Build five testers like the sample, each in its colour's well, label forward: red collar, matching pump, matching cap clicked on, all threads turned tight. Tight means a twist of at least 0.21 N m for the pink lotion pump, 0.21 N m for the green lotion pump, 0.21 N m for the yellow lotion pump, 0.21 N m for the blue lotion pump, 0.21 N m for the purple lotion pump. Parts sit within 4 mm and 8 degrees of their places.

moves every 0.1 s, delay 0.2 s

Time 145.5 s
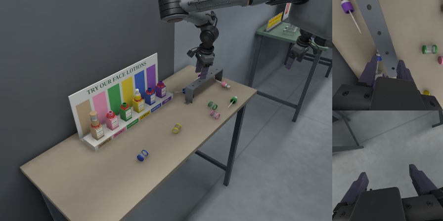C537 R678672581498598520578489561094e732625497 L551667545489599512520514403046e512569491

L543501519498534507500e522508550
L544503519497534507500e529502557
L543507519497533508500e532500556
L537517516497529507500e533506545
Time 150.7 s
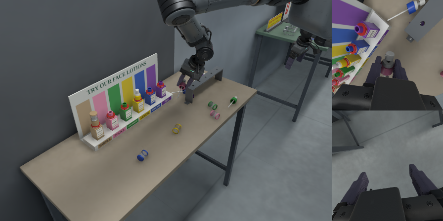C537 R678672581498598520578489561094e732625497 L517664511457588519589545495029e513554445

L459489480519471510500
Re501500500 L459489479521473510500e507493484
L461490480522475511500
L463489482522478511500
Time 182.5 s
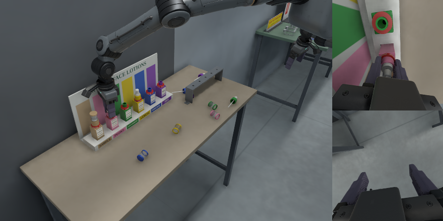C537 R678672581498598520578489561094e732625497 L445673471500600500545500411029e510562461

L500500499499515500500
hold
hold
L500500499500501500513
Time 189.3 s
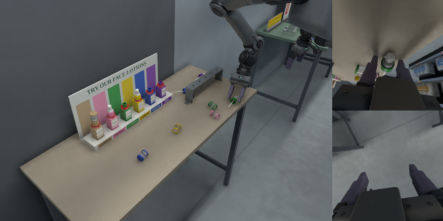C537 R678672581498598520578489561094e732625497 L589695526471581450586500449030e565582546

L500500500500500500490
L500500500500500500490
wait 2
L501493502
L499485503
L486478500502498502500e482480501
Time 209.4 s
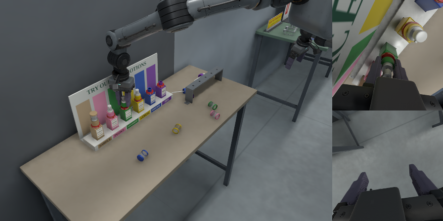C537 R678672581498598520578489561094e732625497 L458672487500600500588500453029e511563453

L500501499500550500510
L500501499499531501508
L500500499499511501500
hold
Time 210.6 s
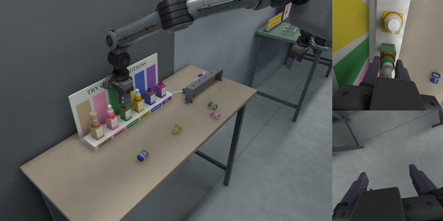C537 R678672581498598520578489561094e732625497 L458672487500600500584500446037e512564453

L500500500500446500500
L500500500500446500500
L501501499500446500500
L500500500500446500500
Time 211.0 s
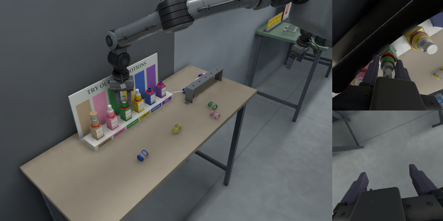C537 R678672581498598520578489561094e732625497 L458672487500600500597500525037e512564453

L499499500500446500500
L500500500500446500500
L500500500500450500479
L500500500500469500500
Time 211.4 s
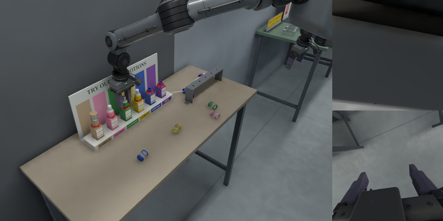C537 R678672581498598520578489561094e732625497 L458672487500600500548500588037e512565453

L500500500
hold
L500500500500500500500
hold
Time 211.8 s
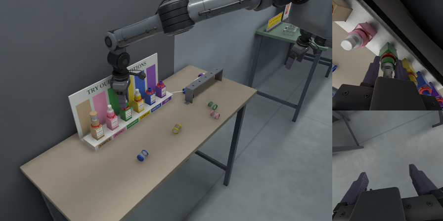C537 R678672581498598520578489561094e732625497 L458672487500600500512500599030e512566453

L500500500500502500500
L500500500500515500500
L500500500500530500500
L500500500500542500500
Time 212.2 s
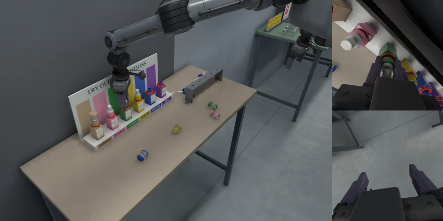C537 R678672581498598520578489561094e732625497 L458672487500600500516500599029e512566453

L500500500500550500500
L500500500500553500500
L500500500500553500500
L500500500500554500500
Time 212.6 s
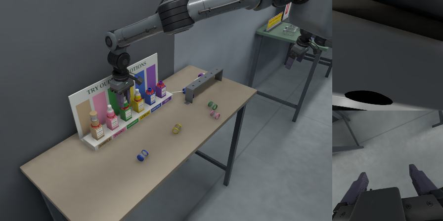C537 R678672581498598520578489561094e732625497 L458672487500600500574500567029e512565453

L500500500500554500500
L500500499500554500500
L500500499499554500500
L500501499499554500500
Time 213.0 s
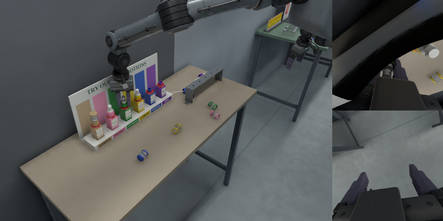C537 R678672581498598520578489561094e732625497 L458672487500600500600500492029e512564453

L500501500500554500500
L500501499500554500500
L500501499499550500510
L500501499499531500508
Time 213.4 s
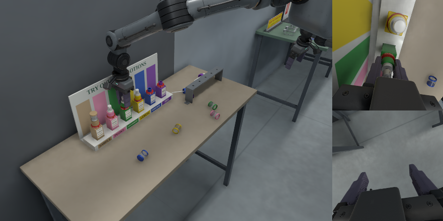C537 R678672581498598520578489561094e732625497 L458672487500600501562500422029e511563453

hold
hold
L500500500500500500500
hold
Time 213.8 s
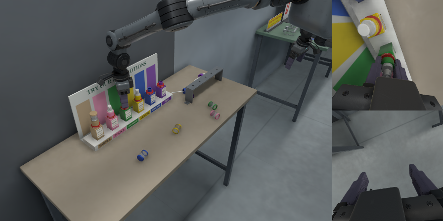C537 R678672581498598520578489561094e732625497 L458672487500600500529500404038e511563454

L500500500500498500500
L500500500500485500500
L500500500500470500500
L500500500500458500500
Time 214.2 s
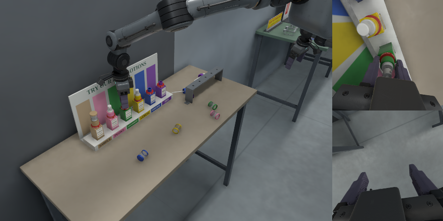C537 R678672581498598520578489561094e732625497 L458672487500600500533500406037e511563454

L500500500500451500500
L501500500500447500500e500498499
L501500500499446500500
L500499500500446500500
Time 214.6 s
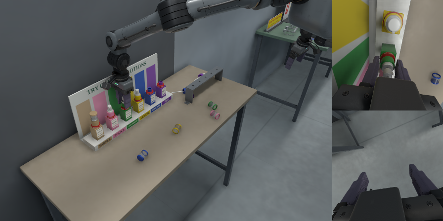C537 R678672581498598520578489561094e732625497 L458673487500600500584500446037e511563453

L500500500500446500500
L500500499500446500500
L500501500500446500500
L500500500500446500500
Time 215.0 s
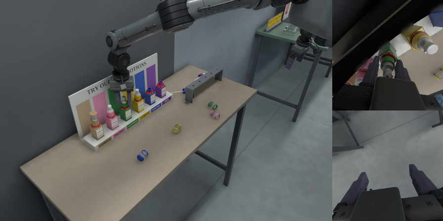C537 R678672581498598520578489561094e732625497 L458672487500600500597500525037e512564453

L500500500500446500500
L500500500500447500500
L500500500500450500479
L500500500500469500500
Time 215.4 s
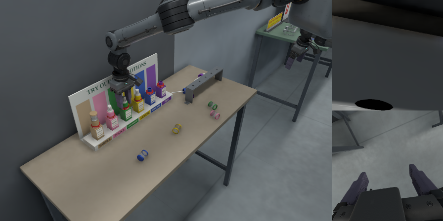C537 R678672581498598520578489561094e732625497 L458672487500600500548500588037e512566453

L500500500500489500500
hold
hold
hold
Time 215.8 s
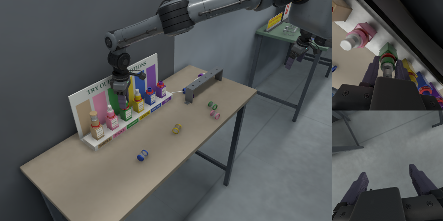C537 R678672581498598520578489561094e732625497 L458672487500600500512500599036e512566453

hold
hold
L500500501500515500500
L500500501500531500500
L500500500500543500500
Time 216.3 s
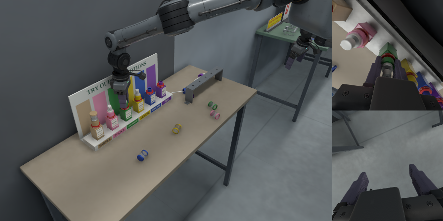C537 R678672581498598520578489561094e732625497 L458672487500600500515500599029e512566453

L500500500501550499500
L500500500500553499500
L500500500500554500500
L501500500500554500500
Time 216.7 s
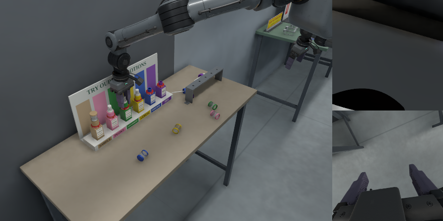C537 R678672581498598520578489561094e732625497 L458672487500600500574500568029e512565453

L501500500500554500500
L501500500500554500500
L500500499500553500500
L500500499499554499500
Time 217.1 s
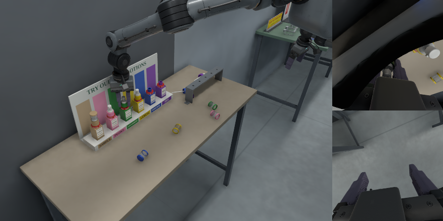C537 R678672581498598520578489561094e732625497 L458673487500600500600501492029e512564453

L500500499499554500500
L500500499499554500500
L500500499500550500510
L500500499500531500508
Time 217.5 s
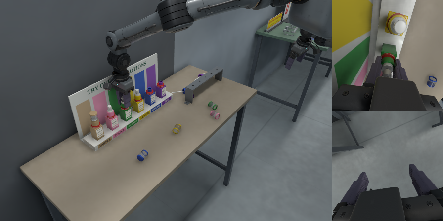C537 R678672581498598520578489561094e732625497 L458673487500600500563500422029e511564454

L500500499499511500500
hold
L500500501500498500500
L500500501500485500500
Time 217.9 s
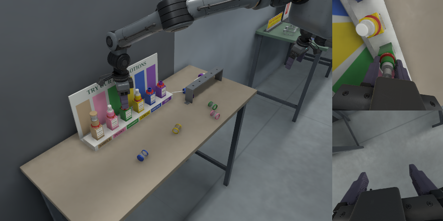C537 R678672581498598520578489561094e732625497 L458673486500600500529500404037e511563454

L500500500500470500500
L500500500500458500500e500497500
L500500500500450500500
L500500501500447500500
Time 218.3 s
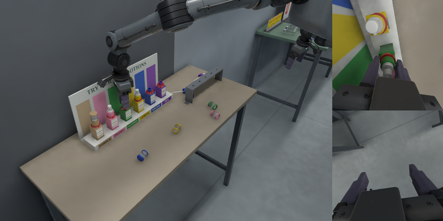C537 R678672581498598520578489561094e732625497 L458673487500600500557500418037e511563454

L501500499500446500500
L500500499500446500500
L499500500500446500500
L500500501500447500500
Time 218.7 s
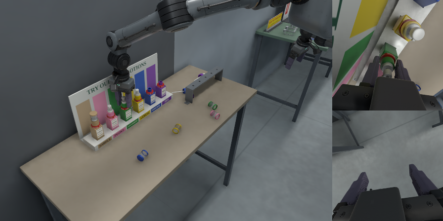C537 R678672581498598520578489561094e732625497 L458673487500600500599500484037e511564453

L501500500500447500500
L500500500500446500500
L500500500500446500500
L500500500500446500500
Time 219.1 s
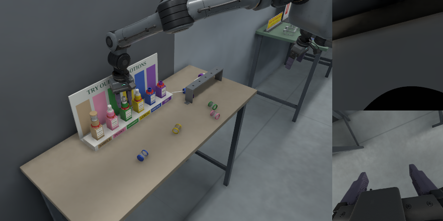C537 R678672581498598520578489561094e732625497 L458673487500600500579500561037e512565453

L500500500500450500480
L500500500500469500500
L500500500500489500500
L500500500
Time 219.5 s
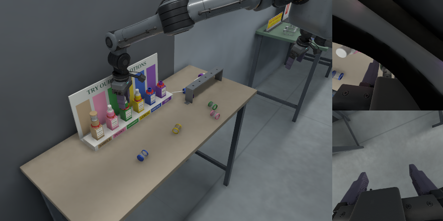C537 R678672581498598520578489561094e732625497 L458673487500600500516500599037e512566453

hold
hold
L500500500500503500500
L500500500500515500500
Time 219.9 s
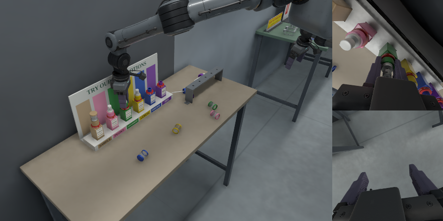C537 R678672581498598520578489561094e732625497 L458673487500600500512500599029e512566453

L500500500500529500500
L500501500500542499500
L500501499500550499500
L501501499500553500500
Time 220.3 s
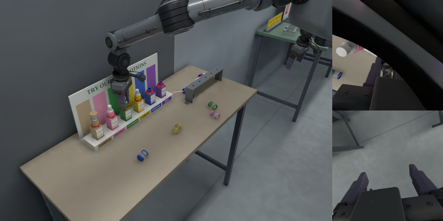C537 R678672581498598520578489561094e732625497 L458673487500600500542500591029e512566453

L501501499500554501500
L500501499499554500500
L500501499499554500500
L500501499499554500500
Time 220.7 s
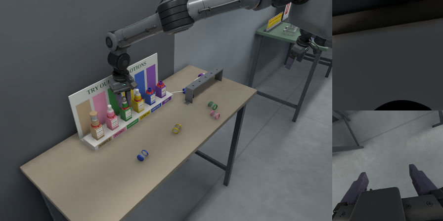C537 R678672581498598520578489561094e732625497 L458673487500600501595500533029e512565453

L500501499500554500500
L500501499500554500500
L500501499500554501500
L500501499499554501500
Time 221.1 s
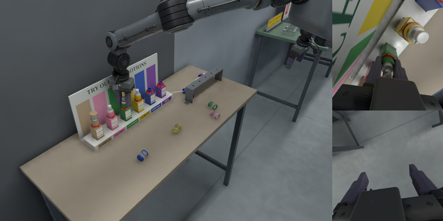C537 R678672581498598520578489561094e732625497 L458673487500600501588500453029e511564454

L500501499499550500510
L499501499499531500508
hold
hold
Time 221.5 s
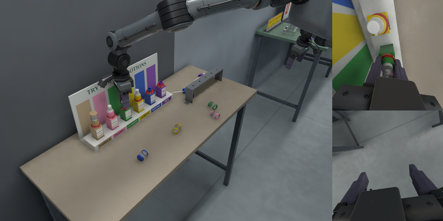C537 R678672581498598520578489561094e732625497 L458673487501600500533500406029e511564454

L500500501500498500500
L500499501500485500500
L500499500500470500500
L500500500500458500500
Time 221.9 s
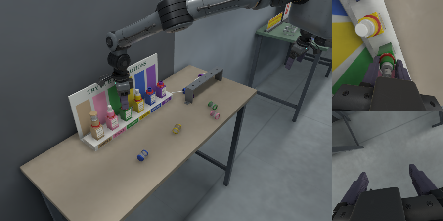C537 R678672581498598520578489561094e732625497 L458673487500600500533500406037e511564454

L500500500500451500500
L500500500500447500500e500498500
L500500500500446500500
L500500500500446500500
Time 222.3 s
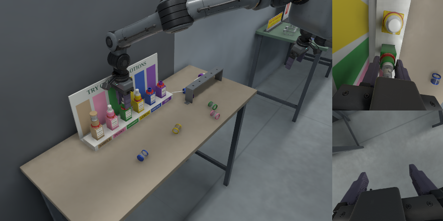C537 R678672581498598520578489561094e732625497 L458673487500600500584500446037e511564454

L500500500500446500500
L500500500500446500500
L500500500500446500500
L500500500500446500500
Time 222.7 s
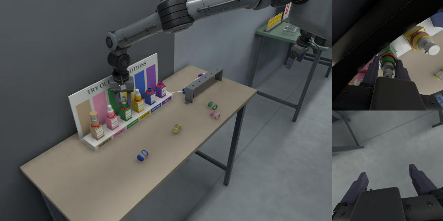C537 R678672581498598520578489561094e732625497 L458673487500600500597500525037e512565453

L501500500500447500500
L501500500500447500500
L500500500500450500480
L500501500500469500500
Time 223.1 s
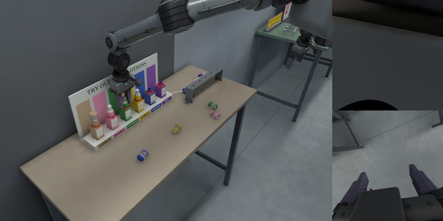C537 R678672581498598520578489561094e732625497 L458673487500600500548500588037e512566453

L500501500500489500500
L500500500
hold
hold
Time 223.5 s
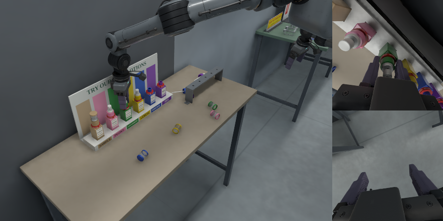C537 R678672581498598520578489561094e732625497 L458673487500600500512500599035e512566453

L500500500500503500500
L500500500500515500500
L500500500500530500500
L500500500500542500500
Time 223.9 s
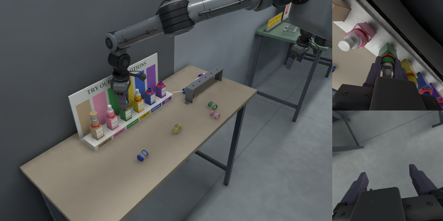C537 R678672581498598520578489561094e732625497 L458673487500600500517500599029e512566453

L500500500500550500500
L500500500499554500500
L500500500499555500500
L500500499500555500500
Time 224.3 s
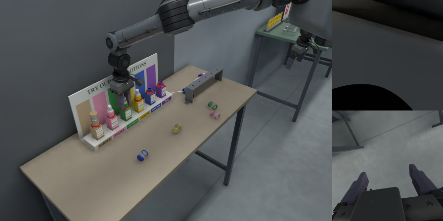C537 R678672581498598520578489561094e732625497 L458673487500600500574500567029e512565453

L500500499500554500500
L500500499499554500500
L500500500499555500500
L500500499499555500500
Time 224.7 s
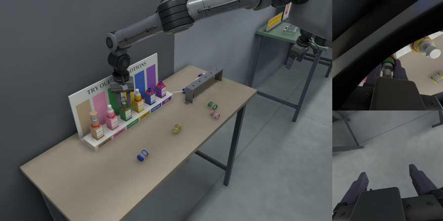C537 R678672581498598520578489561094e732625497 L458673487500600501600500491029e512564453

L500500499500552500500
L500500499500542500500
L500500500500533500500
L500500500500528500500
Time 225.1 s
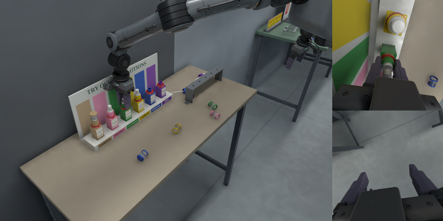C537 R678672581498598520578489561094e732625497 L458673487500600500564500423030e511564454

L500500500500524500500
L500500500500515500500
hold
hold
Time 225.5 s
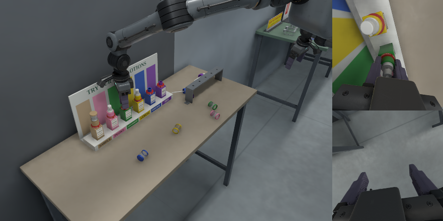C537 R678672581498598520578489561094e732625497 L458673487500600500531500405029e511564454

L500500500500501500513
hold
hold
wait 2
L500500500500500500500
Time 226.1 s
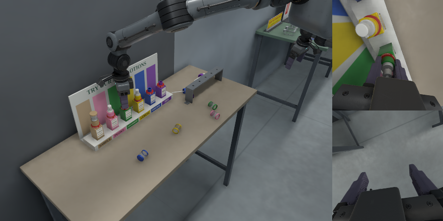C537 R678672581498598520578489561094e732625497 L458673487500600500529500404032e511564454

hold
hold
L500492500
L501483500500500500505
L503470503499500500500
